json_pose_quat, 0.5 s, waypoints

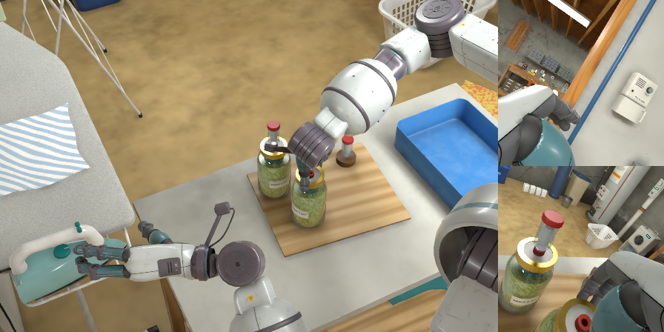R 590 -79 190, 2 1 -100, 38 -92 0, 66, tips 20 14 153, 30 101 154, 5 101 154. L 627 502 474, 95 0 -31, -10 -95 -31, 119, tips 21 14 152, 30 -130 154, 6 -130 154. Base. Camera -82 897 1481, 46 -51 -73, -77 -64 -4
{"right": {"position": [0.590, -0.079, 0.190], "rotation": [0.002, -0.980, -0.196, -0.011], "gripper": 0.066, "thumb": [0.020, 0.014, 0.153], "index": [0.030, 0.101, 0.154], "middle": [0.005, 0.101, 0.154]}, "left": {"position": [0.627, 0.502, 0.474], "rotation": [0.096, -0.800, 0.132, -0.578], "gripper": 0.119, "thumb": [0.021, 0.014, 0.152], "index": [0.030, -0.130, 0.154], "middle": [0.006, -0.130, 0.154]}, "base": [0.000, 0.000, 0.000]}

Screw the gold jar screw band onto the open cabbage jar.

{"right": {"position": [0.588, -0.079, 0.184], "rotation": [-0.002, -0.993, -0.121, -0.002], "gripper": 0.052, "thumb": [0.022, 0.043, 0.149], "index": [0.029, 0.083, 0.153], "middle": [0.006, 0.092, 0.153]}, "left": {"rotation": [0.095, -0.800, 0.132, -0.578], "thumb": [0.021, 0.013, 0.152]}}
